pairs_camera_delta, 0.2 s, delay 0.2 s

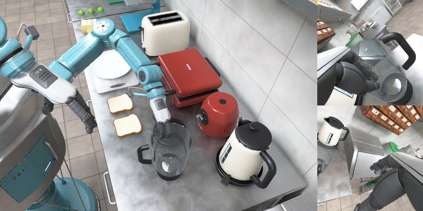R -199 24 545, 0 66 75, 91 32 -28, 96, tips 15 -12 123, 21 106 124, 4 106 125. L 16 106 887, 12 84 53, -38 -45 81, 0, tips 15 -38 125, 21 -53 125, 4 -54 126. Camera 882, 0 -67 -75

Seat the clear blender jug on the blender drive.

R: position x=+0 y=+0 z=+0 | L: position x=+0 y=-11 z=-12 rotation rx=-0.5 ry=-0.3 rz=-0.4 grip=-1 thumb thumb_x=+2 thumb_y=-22 thumb_z=-9 index index_x=-1 index_y=+12 index_z=-5 middle middle_x=+0 middle_y=+8 middle_z=-4
